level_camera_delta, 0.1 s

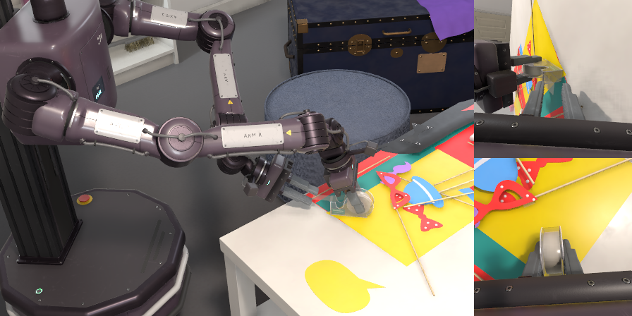R 222 995 1194, 40 91 -9, -21 0 -98, 25. L 106 982 1220, 87 45 -19, -44 89 10, 25. Camera 1029, -4 58 82, 100 7 0

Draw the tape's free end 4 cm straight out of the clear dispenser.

R500500500500500500535 L479487505500500500500
